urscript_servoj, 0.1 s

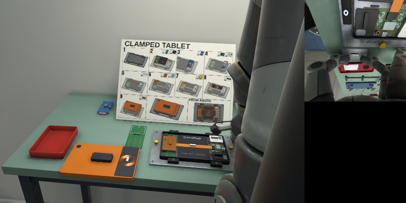R joints 15 6 -19 141 -31 36 2, 312 -249 11, -7 -23 -97, 89 -46 5, 26, tips 0 -27 157, 30 119 162, 0 23 161, -30 126 156. Torso joints 666. Base. Camera -76 219 476, 82 -33 -46, -37 -93 2
servoj([0.2692, 0.1020, -0.3389, 2.4546, -0.5488, 0.6328, 0.0399])
rq_move(211)
set_thumb([0.000, -0.027, 0.157])
set_index([0.030, 0.119, 0.162])
set_middle([0.000, 0.023, 0.161])
set_ring([-0.030, 0.126, 0.156])
set_torso([0.666])
set_base([0.000, 0.000, 0.0000])

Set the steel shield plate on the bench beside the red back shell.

servoj([0.2662, 0.1096, -0.3346, 2.4451, -0.5532, 0.6530, 0.0233])
rq_move(210)
set_index([0.030, 0.118, 0.163])
set_ring([-0.030, 0.125, 0.156])
set_base([0.000, 0.000, 0.0005])
